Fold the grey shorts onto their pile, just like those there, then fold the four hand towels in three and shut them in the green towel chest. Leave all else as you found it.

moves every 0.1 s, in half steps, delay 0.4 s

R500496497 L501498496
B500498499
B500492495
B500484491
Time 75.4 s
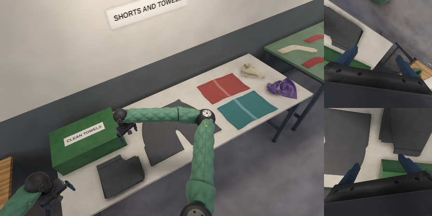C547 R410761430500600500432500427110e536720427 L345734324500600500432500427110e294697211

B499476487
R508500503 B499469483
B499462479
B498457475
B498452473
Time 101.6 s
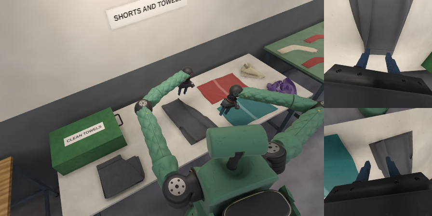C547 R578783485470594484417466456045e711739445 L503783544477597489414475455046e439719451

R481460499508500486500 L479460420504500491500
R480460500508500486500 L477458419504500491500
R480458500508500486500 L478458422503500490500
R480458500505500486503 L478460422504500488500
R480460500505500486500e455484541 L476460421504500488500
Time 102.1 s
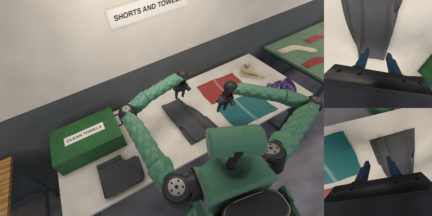C547 R573772486484598492413483454048e701738457 L497771522488599495412487454049e413715436

R480460500508500486500 L476462424504500491500
R486468499507500490500 L485470442502498494500
R491480499502500494503 L491480461501500496500
R497492500501500496503 L497490483500500497500
hold
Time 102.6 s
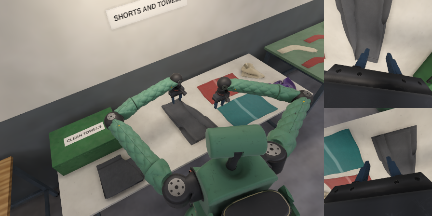C547 R568762487496600498412495454048e692735465 L492762504497600499412497453049e398713425

hold
R498496496
L496496495
hold
hold
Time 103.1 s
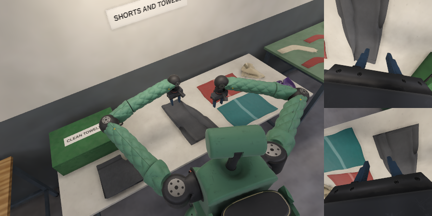C547 R566759487500600500412500453051e687732469 L491759498500600500412500453049e392713419

hold
hold
hold
L498498496
L496498495
hold
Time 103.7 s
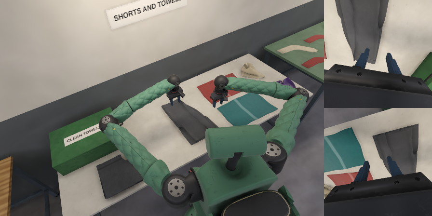C547 R566759487500600500412500453051e687732469 L490759497500600500412500453049e392713419

hold
hold
R497502498500504500500 L499498492
R492510497500512500505 L498498486
R484522498502522501500 L497500473
R480530498502530501509 L497500463
